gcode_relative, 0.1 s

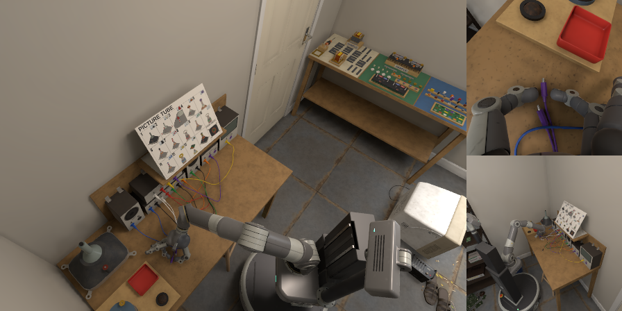R 696 55 9, 22 57 -79, 97 -20 12, 20, tips 0 -22 157, 30 125 157, 0 21 160, -30 120 161. Camera 449 423 1460, 0 -59 -81, -99 -10 7

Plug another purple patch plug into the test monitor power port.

G91 G1 X0.0 Y0.1 Z0.0 A0.0 B0.0 C0.0 S10.9
M100 (thumb) 0.0 1.5 0.0
M100 (middle) 0.0 -1.5 0.5
M100 (ring) 0.0 -0.5 1.0
